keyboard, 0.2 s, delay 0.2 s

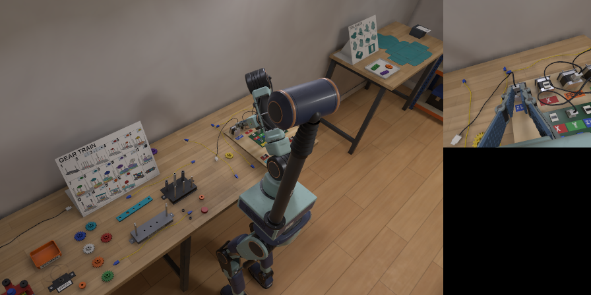R 226 1275 1471, -49 70 52, 73 1 68, 16. Base. Camera 1384, 7 71 70, 100 -9 0

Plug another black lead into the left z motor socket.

> x16
